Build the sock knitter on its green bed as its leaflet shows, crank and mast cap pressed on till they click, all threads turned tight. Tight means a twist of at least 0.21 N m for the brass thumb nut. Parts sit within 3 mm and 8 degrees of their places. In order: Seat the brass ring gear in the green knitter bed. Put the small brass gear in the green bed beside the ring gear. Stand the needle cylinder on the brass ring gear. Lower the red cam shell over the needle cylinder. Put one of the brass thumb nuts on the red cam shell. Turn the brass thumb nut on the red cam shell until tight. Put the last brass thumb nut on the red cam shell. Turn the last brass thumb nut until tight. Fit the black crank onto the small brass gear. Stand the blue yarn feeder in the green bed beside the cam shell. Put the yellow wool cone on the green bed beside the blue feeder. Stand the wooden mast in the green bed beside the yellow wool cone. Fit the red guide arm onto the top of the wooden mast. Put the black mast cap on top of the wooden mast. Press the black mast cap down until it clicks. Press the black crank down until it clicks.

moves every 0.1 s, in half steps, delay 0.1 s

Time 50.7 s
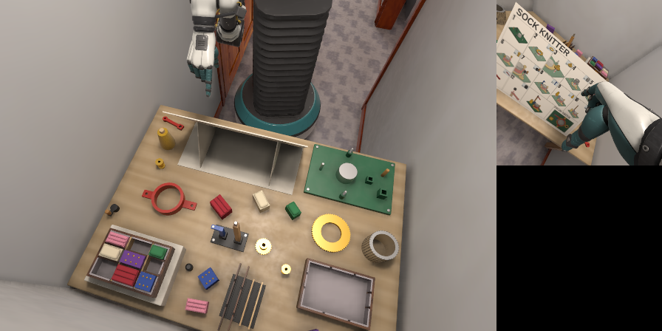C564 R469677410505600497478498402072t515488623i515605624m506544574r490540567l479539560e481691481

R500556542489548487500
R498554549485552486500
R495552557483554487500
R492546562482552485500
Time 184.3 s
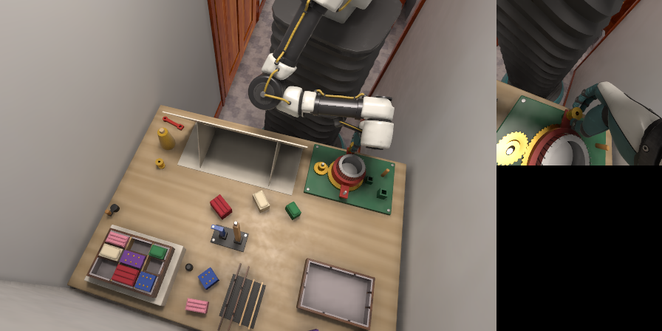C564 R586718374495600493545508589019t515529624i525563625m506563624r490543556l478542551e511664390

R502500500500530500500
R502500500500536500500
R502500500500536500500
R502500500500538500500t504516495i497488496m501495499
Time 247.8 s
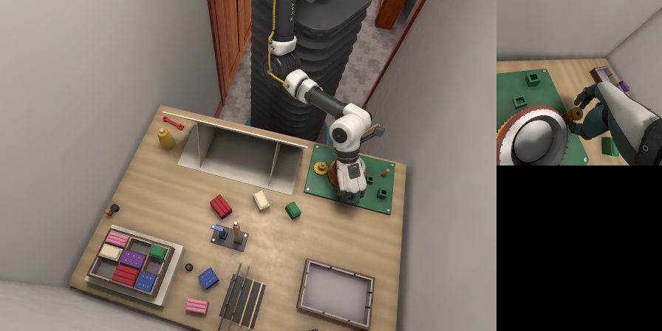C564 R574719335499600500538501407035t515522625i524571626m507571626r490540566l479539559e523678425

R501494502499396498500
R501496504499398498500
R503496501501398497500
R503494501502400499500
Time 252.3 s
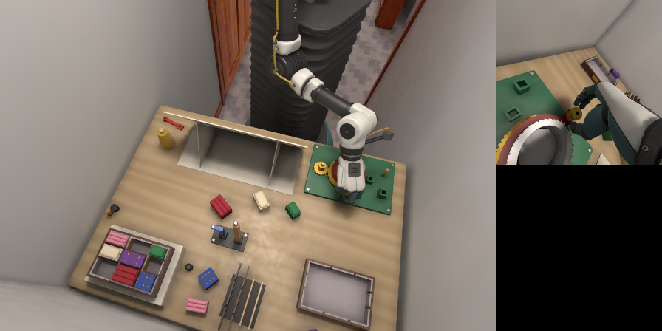C564 R574718334500600500510500400034t514522624i524571625m506571626r490540561l478540555e528678426

R501498504500472500500r500500502l500499504
R501498502500446500500r500500502l500501503
R500498500500422500500l501500502
R500496500500404500500r500500502l501500501
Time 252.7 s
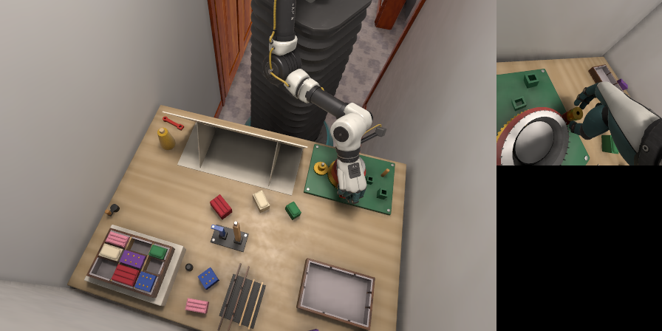C564 R574719335499600500535500406033t515523624i524570625m506571626r490541563l478539559e524678425

R501496502501398497500r500500502
R501496504501396497500
R501496502501398497500r500500502
R503494501499400498500r500500501
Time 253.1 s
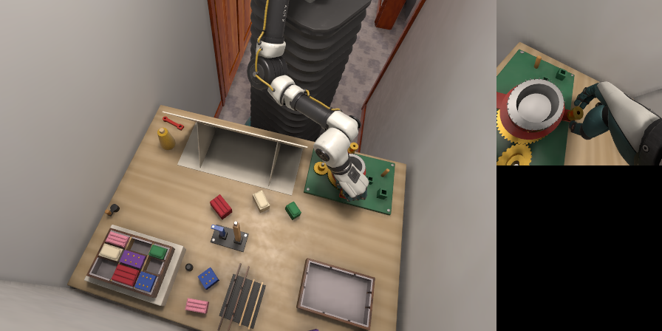C564 R574719335499600500587501451032t515523624i524570625m506571626r490540565l479539559e512673415

R501494502500398500500
R501494502502400499500
R503494501501412497500
R503494503501430497500
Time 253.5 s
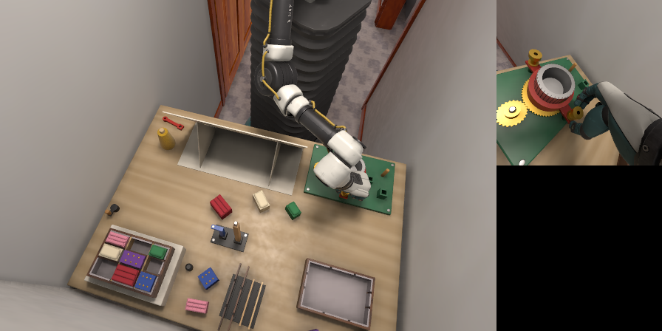C564 R574719334500600500597500526032t515523624i524570625m506571626r490540566l479539559e521662398

R502496506500458500500
hold
hold
Rt500505500i500496500m500494499
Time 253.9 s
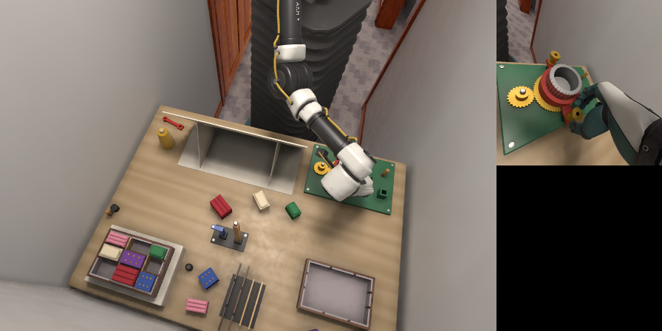C564 R574719335500600500590500544032t515523624i524570625m506571626r490540566l479539559e526659395

hold
Rt500505500i500496500m500494500
Rt500499500i500496500m500495500
Rt500499500i500496500m500495500
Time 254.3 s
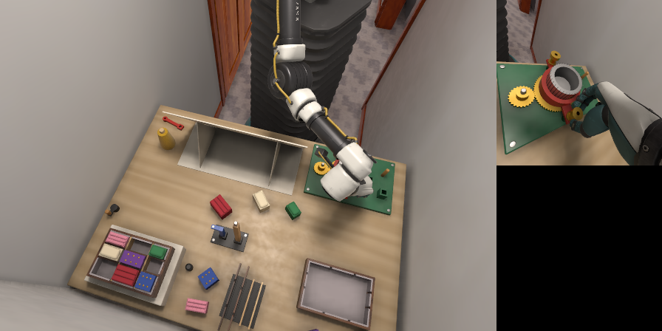C564 R574719335500600500590500543024t515527625i524566625m506565625r490540566l479539559e526659395

Ri500496501m500500499
R499496503i500496501m500501500
Ri500497500
Rt501515496i499494497m500493498r500500499l500500499
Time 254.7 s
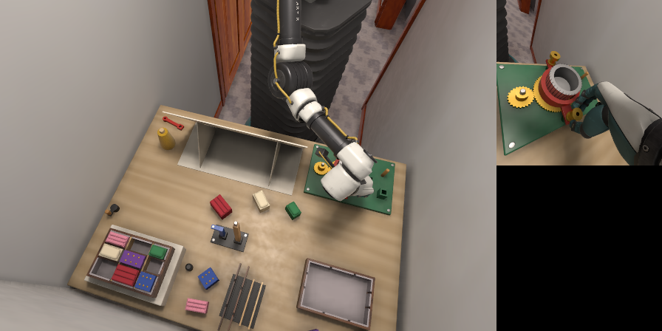C564 R574719335500600500590500543023t515525625i524563626m506565625r490540566l479539559e526659395

Rt502525492i498489495m499488495r500500497l500500497
Rt502523493l501500497
Rt502522493i498488496m500489496r500500497
R501494502500500500500t503523492m500489495r500500497l501501497
hold
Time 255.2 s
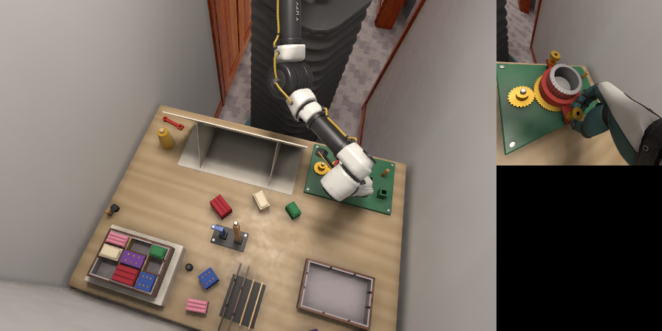C564 R574719335500600500590500543019t514528624i524562625m506562625r490540563l479539556e526659395

Rr500500497
Rr500501497l500500498
hold
hold
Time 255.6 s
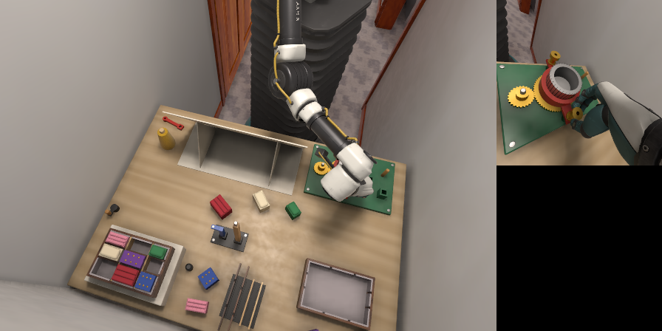C564 R574719334500600500590500543019t514529624i524563625m506562625r490541558l479540553e526659394

Rr500501498l500501499
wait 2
R499494504500528500500t504523492r500501499l500501499
R499494503500558500500
R499494503500580500500t505525492i497487496m499488495
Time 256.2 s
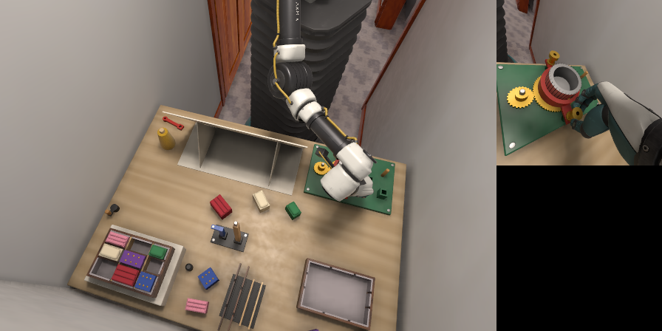C564 R574719334500600500593500537019t514529624i524562625m506562625r490542557l478541552e524660396

R501494502498594501500t507530489i497485495m499483493
R500494500498600501500t508532486i497485494m499481491
R499496498498602501500m499480490
R499496496498602501500t512531487i497488495m498479490
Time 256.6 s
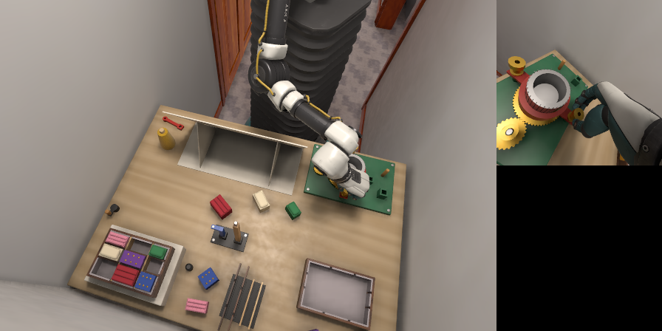C564 R574719335500600501597500476017t510530623i524559625m507565626r490542556l478542551e512669408

R498496494498604501500m497478489
R498494494499600503500
R497494497499586503500t514531487
R497494497497564503500
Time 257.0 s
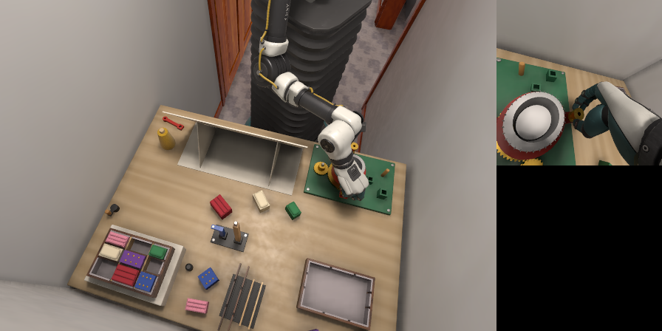C564 R575719335501600501559500419016t508531623i525559625m505565625r490542556l478542551e516676421

R495494498497534503500t517531487m500479490
hold
Rt520531486
hold
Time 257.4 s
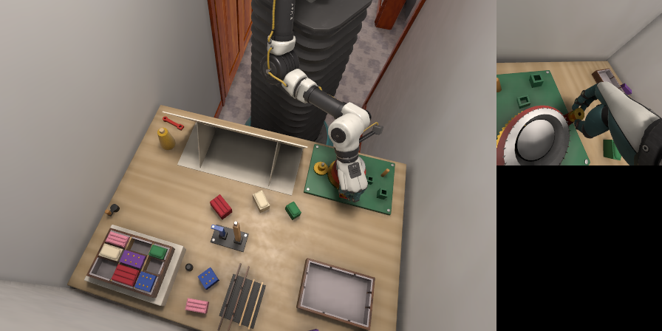C564 R575719335501600500535500406015t507531623i525558624m504565625r490542556l478542551e522678425

R493494498499518504500t521541478i495483492m501474486
R493494498501550504500t521543476i495481491m501473485
R493494498499562503500
R493494498499542503500t523543475m500472485
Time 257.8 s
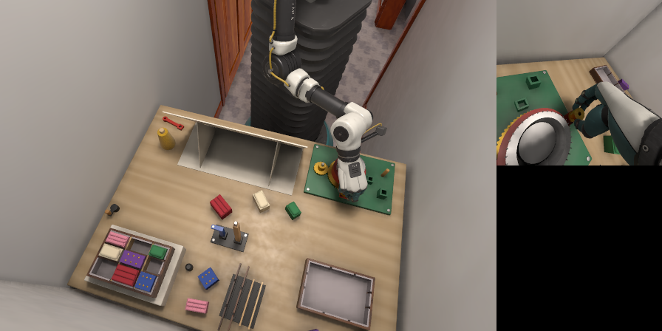C564 R575719335501600500522500402015t506531623i524558624m504565625r490542556l478542551e525678426

R489494500
Rt526544475i497484492m499471484
hold
Rt516526490i497491496m499483492
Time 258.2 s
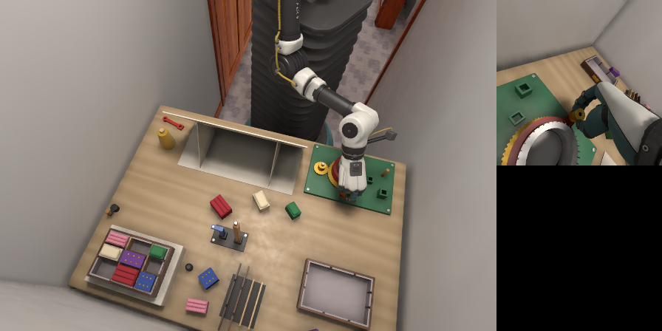C564 R576719335502600500506500400013t503532622i524556624m506565625r490542556l478542551e529678427

Rt500502500i498499500m499498500
Rt499497500i499502500m499502500
Rt500495500i498504500m500503500
Rt504490500i499510500m500507499r500499502l500499501
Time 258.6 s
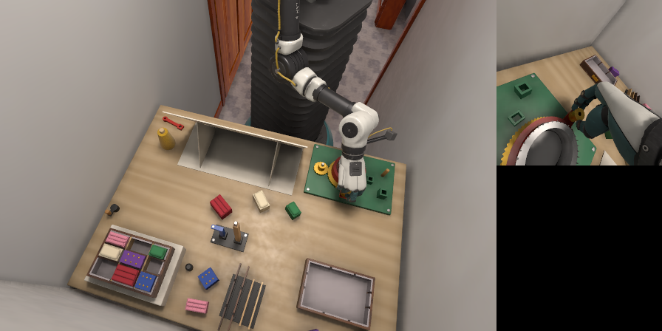C564 R575718335502600500505500400017t502530622i525557624m506568626r490542556l478542551e529678427

Rt508491501i499513500m500507499l501498503
Rt509496502i499511500m500503500r500498506l501498505
Rt507500502i499506501m500498500r500499504
R503498503501488502500t505502501i499501501
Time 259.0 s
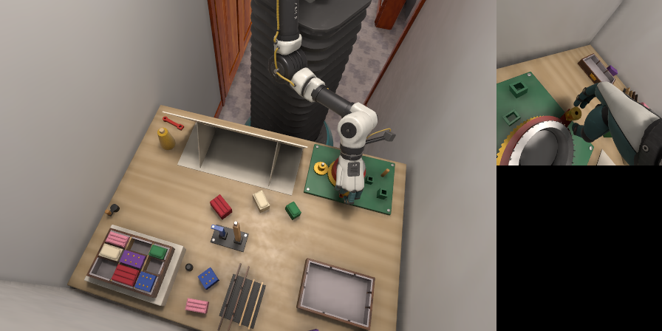C564 R573718334501600500504500400035t510521623i524570624m506574625r490541559l479540554e529678427

R503498503501464502500r500500502l500500502
R501498502500436500500i500498500m500499500
R498498501500412500500r500500502l500500502
R498498501500404500500r500500502l500500502
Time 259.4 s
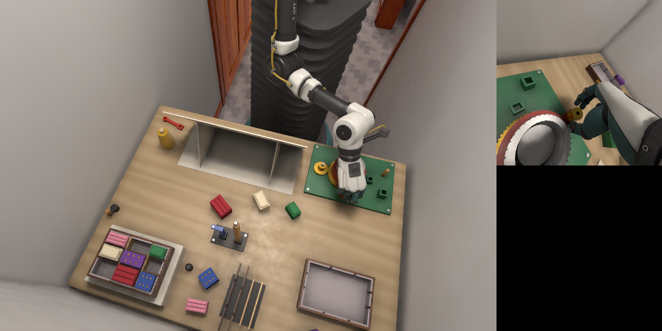C564 R574719335500600500535500406032t514523624i523571625m506571625r490540563l479539557e520677423

R501496502499414498500r500500502
R503494503499438498500r500500502
R503494503499470498500
hold
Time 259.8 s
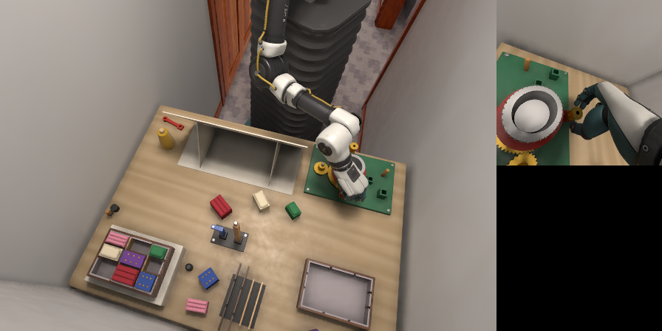C564 R574718335500600500576500435032t514523624i523570625m506571625r490540565l478539559e513674417

hold
R499498503500500500500t501505500i500495500m500495500
hold
Ri500495500m500495500
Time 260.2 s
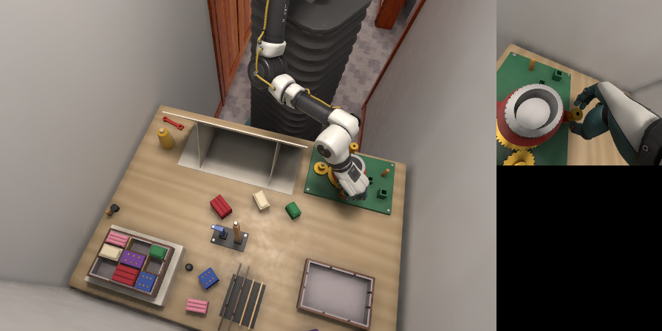C564 R574718335500600499578499438030t515524624i523569625m506570625r490540566l478539559e512673416

Rt500504500i500495500m500495500
Rt500499500i500495500m500499500
Rt500507499i500497499m500497499
Rt502526491i498489496m499488495r500500498l501500498
Rt505541480i497481492m499480490r500500497
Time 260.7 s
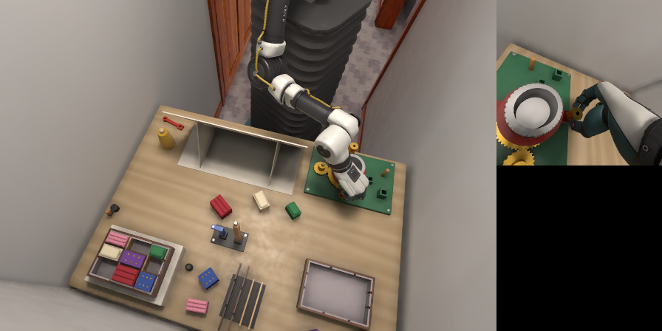C564 R574718335500600499578499438022t515527624i524564626m506565626r490540566l478539559e512673416

R501496502t506545475i497477490m499478488l501500497
Rt506544475i496476490m499476488r500500497
Rr500500497l500500498
Rl500500498
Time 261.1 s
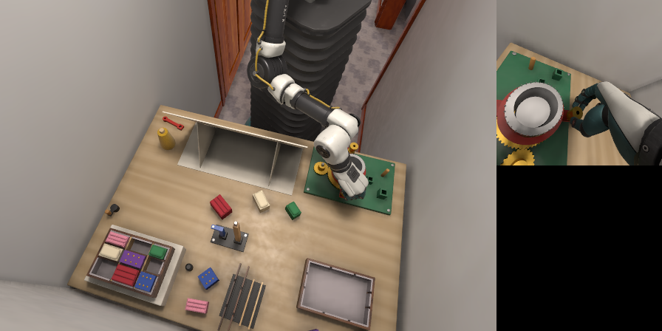C564 R574719335500600500578500437017t517531624i524563625m508564625r490540563l479539556e512673416

Ri501475489r500500497l500501498
R497496497501520502500
R499496496501558502500t507544475r500500497l500501498
R500496500500590500500
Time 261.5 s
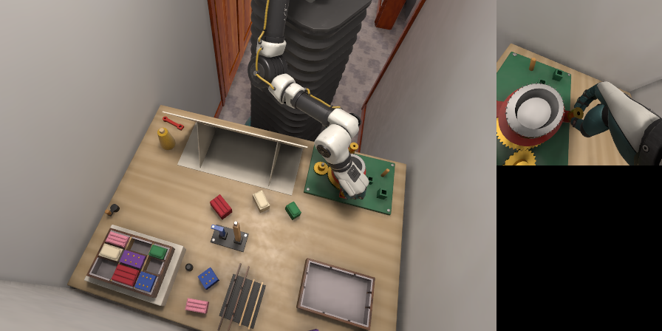C564 R574719335500600501572500431017t515531624i523563625m506564625r491540559l479540554e515675419

R498496501498606501500i497478491m498475487r499501498l500501498
R497496499499592503500
R495496498499552503500t517543476i496481492m497472486
Rt521543476m496472485r500501499
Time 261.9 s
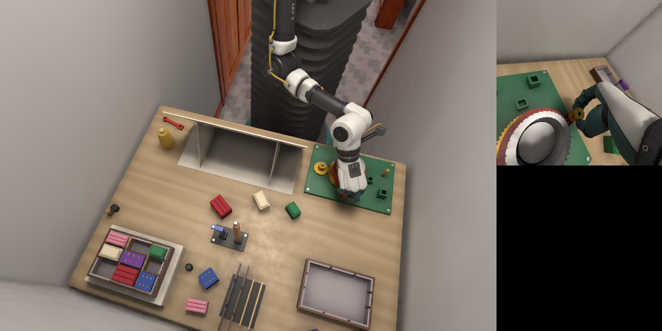C564 R575719335501600500522500403014t503533622i524558624m509566626r490541557l478541552e525678426

R491494499499504503500t524543476i496485493
hold
Rt525543475i497484493r500502499
Rt516526490i498491496m499484493r500501500
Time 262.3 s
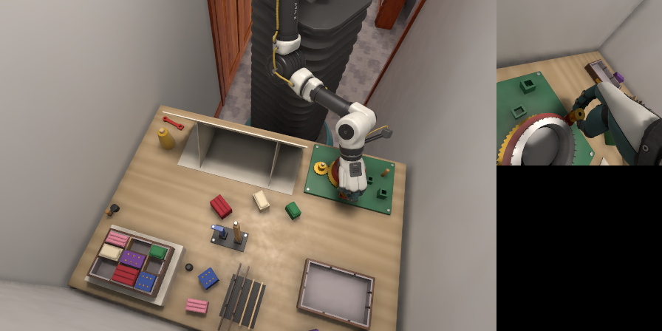C564 R575719335501600500516500401013t502533622i524557624m507565625r490542556l478541551e527678426

Rt501503500i499499500m500498500r500499500
Rt499498500i499502500m500502500
Rt499496500i500504500m500504500r500499500
Rt504490500i501510500m500509499r500500502l500499501
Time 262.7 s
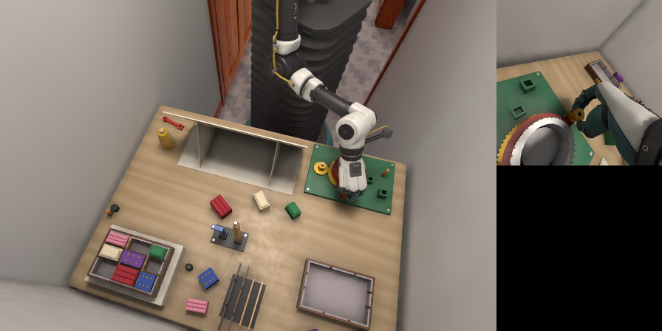C564 R575719335501600500516500401017t501531622i525558624m507567626r490541556l478541551e527678426

Rt510485501i499517500m500512499r500500504
Rt510490502i498515501m499505500r500499503l500498505
Rt508496501i498507501m499500500r500499506l500499504
Rt505501501i499500501
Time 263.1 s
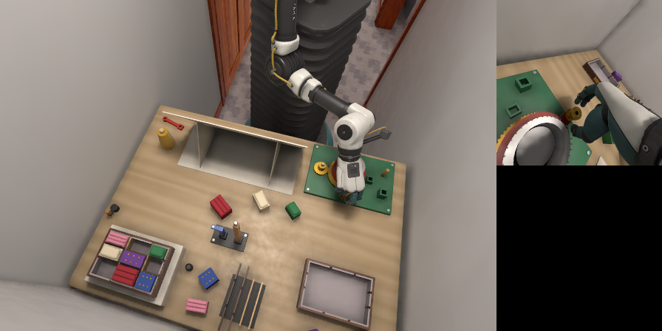C564 R574718334500600500515500401043t511518624i524577625m506576625r490540561l478539555e527678426

Rm500498500r500500504l501500502
Rr500500502
Rr500500502l501500502
Rt501500500l500500502
hold
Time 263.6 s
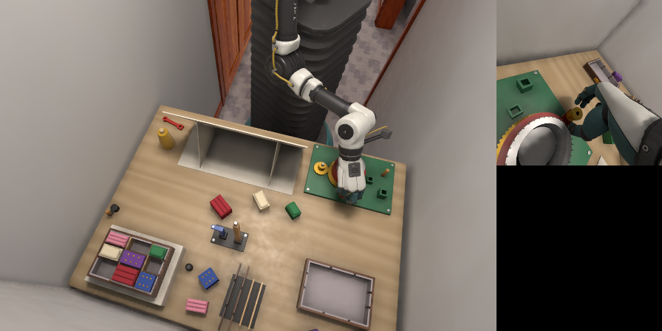C564 R574718335500600500515500401040t514519624i523574626m506574625r490540566l479539558e527678426

Rl500500501
R501498502
R501500502
hold
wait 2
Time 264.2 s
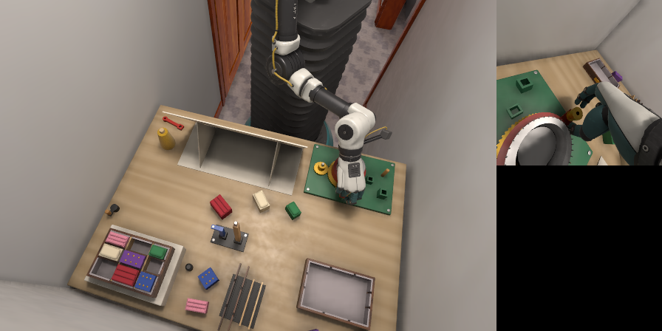C564 R574719334500600500515500401039t515520624i523574626m506574625r490540566l479539559e527678426

R501480504
R499460503t500501500i500499500
R489434500501500497500t500501500m500499500
R473420495503502497500m500500501
R445418488507502495500t500507499i500496499m500497499r500500499
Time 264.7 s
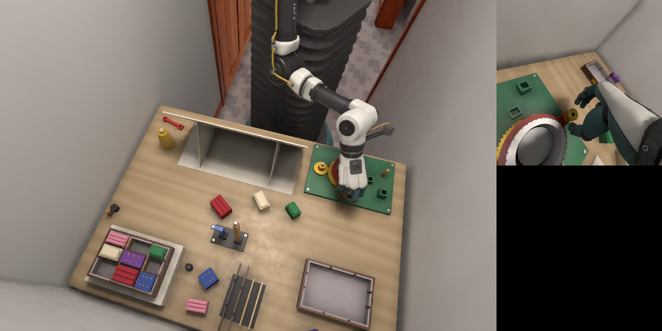C564 R573712335501600500515500401039t515520624i523574626m506574625r490540566l479539559e526678425

R423426481508504493500t500499500i500499500m500499500r499500500
R418430479509508495500t501508499i500495499m500495499r500500499l500500499
R425434481509512497500t500498501i500500501m500500501r500500501l500500501
R444448486508512497500i500501500
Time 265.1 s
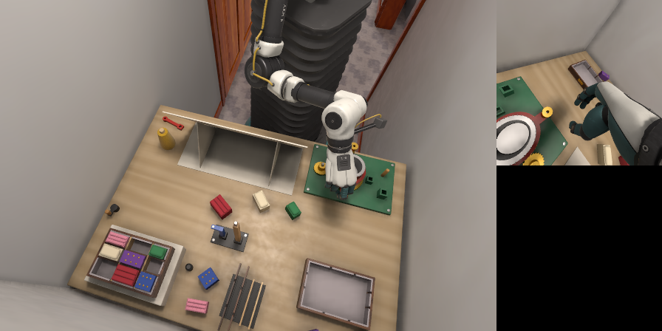C564 R559697331505600505511504401033t515523624i523571625m506572625r490540566l479539559e507671414

R464464494506508498500
R485480499
R496488501501502502500
hold
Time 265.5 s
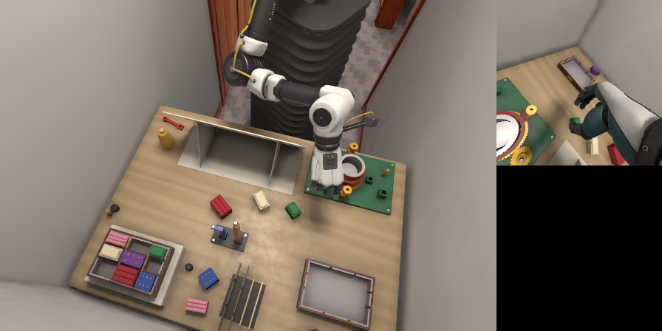C564 R551689329507599509506508401035t515522625i523572625m506572626r490540566l478539560e494663407

hold
hold
R500498500
B499498500
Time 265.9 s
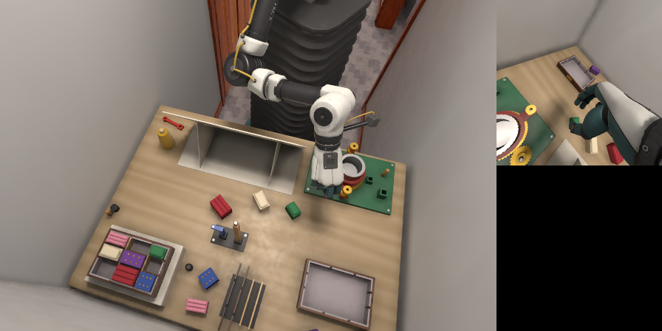C564 R551689329506599509505509400035t515522625i523572625m506572626r490540566l478539560e495663407

B498493499
B496486497
B493478496
B490471495
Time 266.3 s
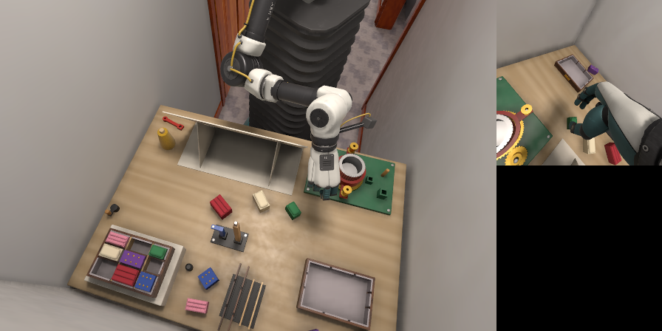C564 R547689327506599509504508400035t515522625i523572625m506572626r490540566l478539560e492663406

B489465494
B488462493
B488461493
B487461493
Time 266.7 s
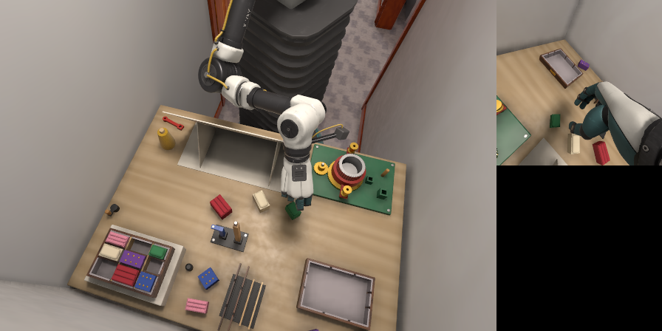C564 R527689320507599509502509400035t515522625i523572625m506572626r490540566l478539560e473663400

B488463493
B489466494
R503496503 B491471495
B493477496
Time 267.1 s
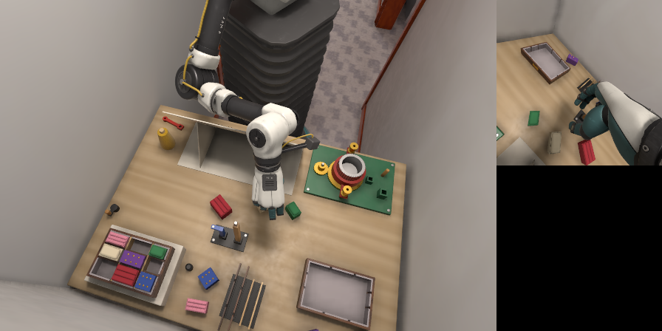C564 R512689315507599509501508400035t515522625i523572625m506572626r490540566l478539560e462663396

B495485497
R507496501500500500500
hold
hold
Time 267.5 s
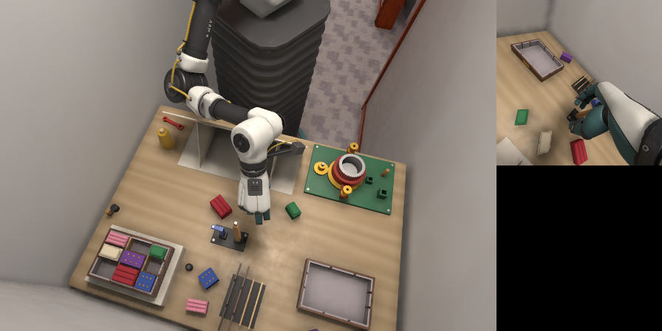C564 R506689313507599509500509400035t515522625i523572625m506572626r490540566l478539560e454663394

hold
R497500499
hold
hold
